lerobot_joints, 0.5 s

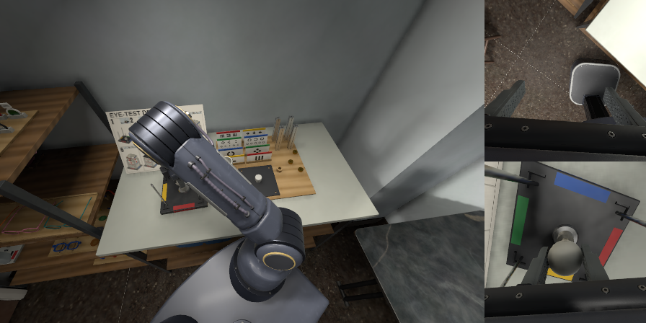R joints -35 57 -42 90 20 45 93, 517 -133 932, 0 0 -100, -99 14 0, 43. L joints 5 9 -1 90 -20 79 -2, 423 332 1173, 0 0 -100, 0 -100 0, 110. Torso joints 594. Base. Head -42 52. Camera 29 -49 1601, 46 -41 -79, -67 -74 0
{"right_j1.pos": -35.3, "right_j2.pos": 57.1, "right_j3.pos": -41.5, "right_j4.pos": 90.3, "right_j5.pos": 19.6, "right_j6.pos": 45.3, "right_j7.pos": 92.6, "right_grip.pos": 39, "left_j1.pos": 4.5, "left_j2.pos": 9.4, "left_j3.pos": -1.2, "left_j4.pos": 90.2, "left_j5.pos": -20.1, "left_j6.pos": 79.0, "left_j7.pos": -2.1, "left_grip.pos": 100, "t1.pos": 594.4, "forward.pos": 0.0, "left.pos": 0.0, "turn_left.pos": 0.0, "pan.pos": -42.2, "tilt.pos": 52.0}

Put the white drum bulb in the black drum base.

{"right_j1.pos": -41.5, "right_j2.pos": 63.7, "right_j3.pos": -53.8, "right_j4.pos": 89.8, "right_j5.pos": 35.3, "right_j6.pos": 49.9, "right_j7.pos": 138.4, "right_grip.pos": 30, "left_j1.pos": 4.5, "left_j2.pos": 9.5, "left_j3.pos": -1.2, "left_j4.pos": 90.1, "left_j5.pos": -20.1, "left_j6.pos": 79.0, "left_j7.pos": -2.1, "left_grip.pos": 100, "t1.pos": 594.3, "forward.pos": 0.0, "left.pos": 0.0, "turn_left.pos": 0.0, "pan.pos": -42.2, "tilt.pos": 52.0}
